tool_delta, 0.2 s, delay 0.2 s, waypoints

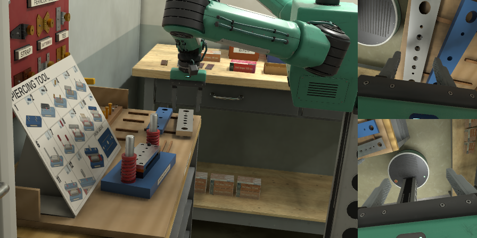R 139 226 1875, 0 100 -1, 16 1 99, 110. L 53 480 1612, 0 100 1, -100 0 6, 64. Base. Camera 566, 2 31 95, 100 -6 0

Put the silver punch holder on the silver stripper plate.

R500499500499500500500 L495498515500502498500 B500500500
